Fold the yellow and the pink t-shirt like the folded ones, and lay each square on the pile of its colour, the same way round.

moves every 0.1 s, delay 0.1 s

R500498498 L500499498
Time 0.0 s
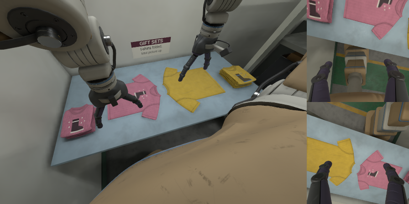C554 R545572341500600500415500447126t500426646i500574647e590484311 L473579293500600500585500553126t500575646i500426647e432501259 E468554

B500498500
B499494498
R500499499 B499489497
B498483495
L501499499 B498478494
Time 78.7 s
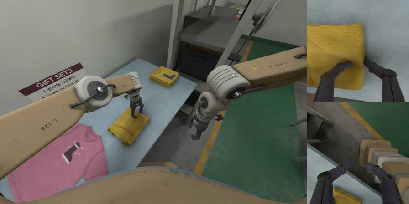C552 R549622300500600500501500400036t500474646i500526647e595528301 L476650341504599487552509585030t500522646i500476646e456556299 E500552

L497501495t500495500i500504501
L497501495t500494500i500504501
L497501495t500494500i500504501
L497501495t500494500i500504501
Lt500494499i500504500
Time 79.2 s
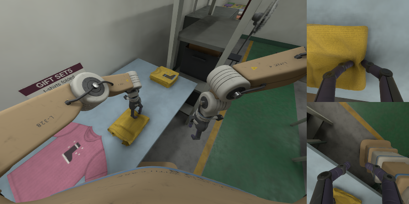C552 R549622300500600500501500400036t500474646i500526647e595528301 L475650340504599487552509585016t500514647i500482646e453554301 E500552

L497502495t500494499i500504500
L497502495t500494499i500499500
L497501495t500495500
L497501495t500495500i500498501
Lt500495500i500497502
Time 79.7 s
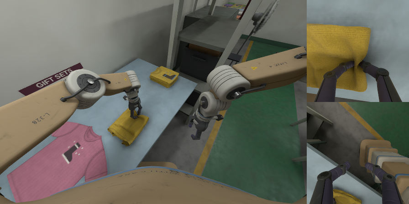C552 R549622300500600500501500400036t500474646i500526647e595528301 L474650339504599487552509585007t500508646i500484645e451553301 E500552

Lt500494500
Lt500497499i500498501
Lt500489494i500513496
Lt500480488i500526488
Lt500475484i500534482
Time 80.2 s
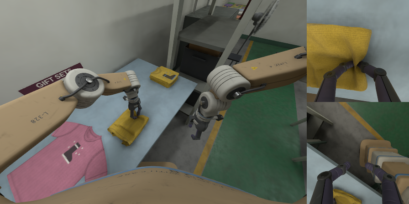C552 R549622300500600500501500400036t500474646i500526647e595528301 L474651338504599487552509585001t500503645i500485645e450552302 E500552

Lt500477485
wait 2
L497495496501500499500
L496489494502500499500e481492506
L496485494503500498500
L496482493503500498500
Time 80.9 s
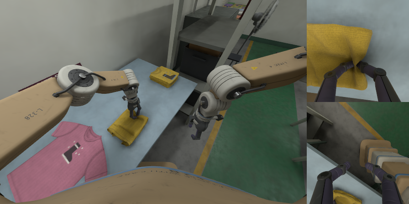C552 R549622300500600500501500400036t500474646i500526647e595528301 L474649337505599488552507585000t500502645i500485644e446550303 E500552

L496480493503500498500
L496481492
L496482492502500499500
L496481493502500499500
L495480492501500499500
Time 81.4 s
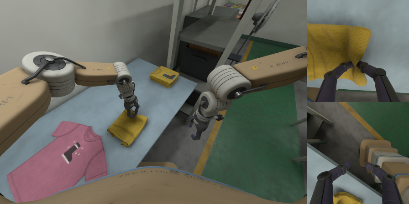C552 R549622300500600500501500400036t500474646i500526647e596527301 L472640334508599493552502585000t500502645i500485644e433542305 E500552

L494480491
L494480490
L494479489
L493478489
L492478488
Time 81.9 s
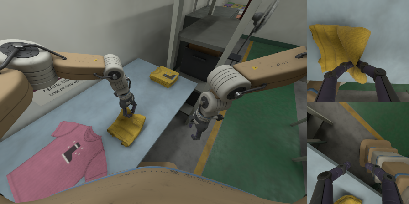C552 R549622300500600500501500400036t500474646i500526647e596527301 L470629330509599495552500585000t500502645i500485644e424535305 E500552

L493478488
L494477488e490483497
L494478489
L494478490
L495478491
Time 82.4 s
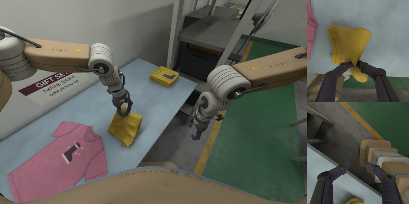C552 R549622300500600500501500400036t500474646i500526647e596528301 L466617324509599495552500585000t500502645i500486644e416526303 E500552

L496478492
L497478493
L497479494
L497479495
L497479495e498483495
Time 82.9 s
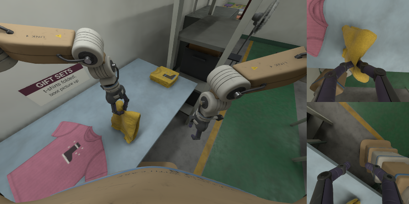C552 R549622300500600500501500400036t500474646i500526647e596528301 L464607321509599495552500585000t500502645i500486644e413520301 E500552

L498478495e499481494
L498478495e500480493
L498479495e500482493
L499479496e500484494
L499479497e500488495
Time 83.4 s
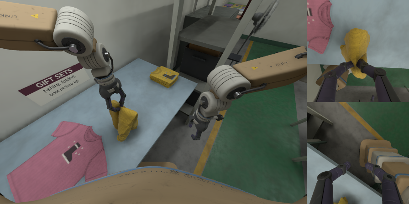C552 R549622300500600500501500400036t500474646i500526647e596528301 L463596319509599495552500585000t500502645i500486644e411511298 E500552

L499481498e501489495
L500488498
L500494498
hold
L500499499
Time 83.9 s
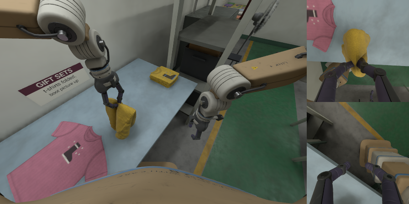C552 R549622300500600500501500400036t500474646i500526647e596528301 L463589319509599494552500585000t500502645i500486644e411506296 E500552

hold
hold
hold
hold
hold
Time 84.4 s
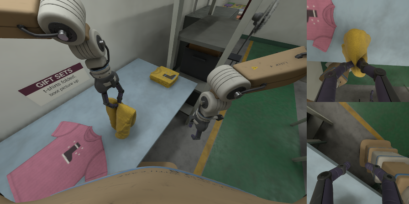C552 R549622300500600500501500400036t500474646i500526647e596528301 L463589319509599494552500585000t500502645i500486644e411506296 E500552

hold
hold
hold
L493498499501494500500
L486498499501488500500
L481498499501485500500e485499494
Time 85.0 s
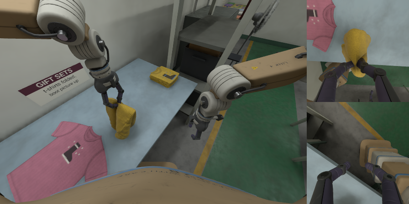C552 R549622300500600500501500400036t500474646i500526647e596528301 L461589319509599495547500588000t500502645i500486644e408506295 E500552

L479499500501485501500e486495492
L478498500501486501500e485496491
L477498500501486501500e483500492
L474498500502485501500e481502491
L473498500502485501500e480502490
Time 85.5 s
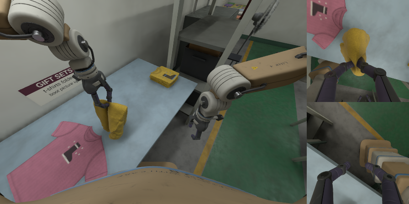C552 R549622300500600500501500400036t500474646i500526647e596528301 L451589320509600499525499597000t500502645i500486644e401505291 E500552

L472498500501486501500
L470498500501486501500
L469498501501485501500e482501487
L469497501501485501500e484496485
L468497500501485501500e484498485
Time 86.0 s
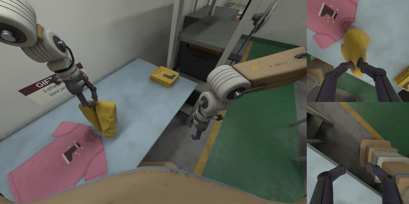C552 R549622300500600500501500400036t500474646i500526647e596528301 L435589321507600504498496600000t500502645i500486644e390506284 E500552

L467498500501486501500e484502486
L466498501501486501500e484504487
L467498501501486501500e485505488
L466497501502485501500e486505487
L466498501502485501500
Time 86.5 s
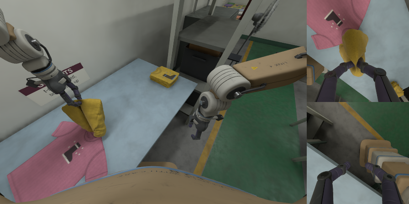C552 R549622300500600500501500400036t500474646i500526647e596528301 L417589322505600507471495596000t500502645i500486644e381507276 E500552

L465497501501485501500
L466497501501486502500
L466498501501485502500
L466498501501485501500
L467497501501485501500
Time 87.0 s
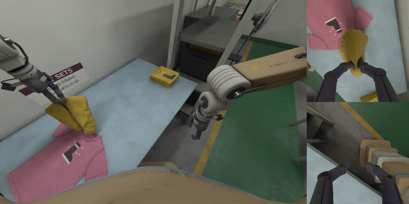C552 R549622300500600500501500400036t500474646i500526647e596528301 L399588323502599510447492584000t500502645i500486644e374510269 E500552

L467497501502486501500
L469497501502486501500
L469497500501485502500
L470497501501485502500e500499499
L472498501501486501500e500499499
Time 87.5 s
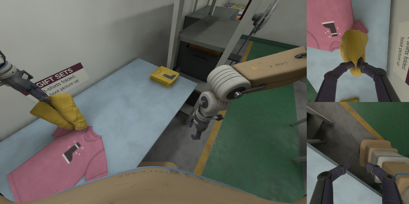C552 R549622300500600500501500400036t500474646i500526647e596528301 L380588324498599512426490567000t500502645i500486644e370514264 E500552

L473497501501485501500
L474497500501485501500
L475498500502485501500
L477498500502486502500
L479498500501486502500
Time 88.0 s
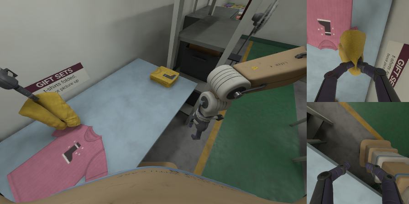C552 R549622300500600500501500400036t500474646i500526647e596528301 L364587325493599513410488542000t500502645i500486644e369514263 E500552

L481497500501485501500
L483497500501485501500
L485498500501487501500
L492498499501492501500
hold
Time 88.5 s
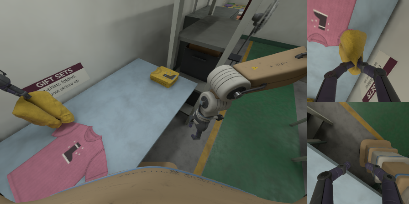C552 R549622300500600500501500400036t500474646i500526647e597528301 L355587326489599512403487520000t500502645i500486644e370515265 E500552

L501497499
hold
hold
hold
hold
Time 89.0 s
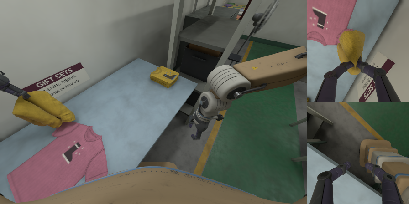C552 R549622300500600500501500400036t500474646i500526647e597528301 L354587326488598513403486517000t500502645i500486644e370515265 E500552

L503498499
L504498499
L504498499
L502498499500499500500
hold
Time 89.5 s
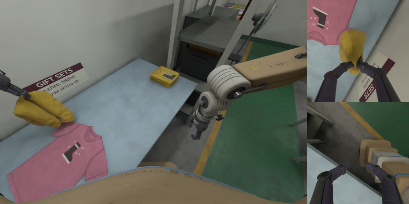C552 R549622300500600500501500400036t500474646i500526647e597528301 L355587326488598513403486518000t500502645i500486644e370515265 E500552

hold
hold
L502498498
B502499499
B507496495
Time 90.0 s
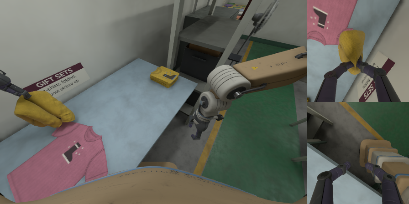C552 R549622300500600500501500400036t500474646i500526647e597528301 L355587327488598512402486517000t500502645i500486644e371515266 E500552

B514491489
B521486484
B529481479
B534478475
B538475472
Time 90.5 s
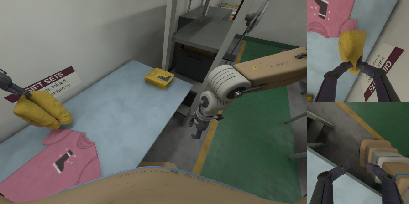C552 R550622301500600500501500400036t500474646i500526647e598528301 L355587327488598513402486517000t500502645i500486644e371514267 E500552

B541473470
B542472469
B541473470
B539475471
B535478474
